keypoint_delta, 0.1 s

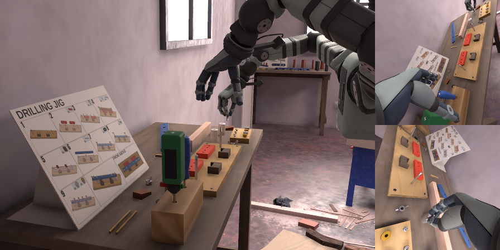R 159 315 1507, 0 100 0, -90 0 -43, 5, tips 13 29 104, 20 45 106, 6 49 105, -8 34 53. L 78 147 870, 1 100 -1, 69 -1 -72, 81, tips 13 10 103, 18 -89 104, 3 -89 105, -11 -90 102. Base. Camera 432, 0 23 97, 100 0 0

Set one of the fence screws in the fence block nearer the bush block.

R481488455494500495501499501t500502500i499499499m500500500r500500500 L500500500499500500499500500 B500500500
